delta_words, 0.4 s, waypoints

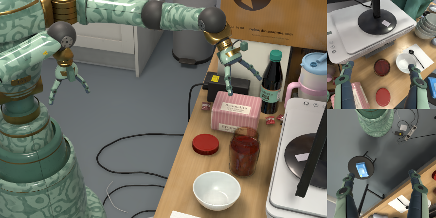R -237 812 1098, 0 100 0, 87 0 50, 83, tips 0 -50 96, 0 49 97. L 193 757 1067, 45 70 -55, -78 0 -63, 83, tips 0 50 96, 0 -49 97. Camera 1762, 0 61 79, 100 0 0

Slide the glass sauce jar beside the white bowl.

R down 96 away 1 tipaway 0 L down 95 away 1
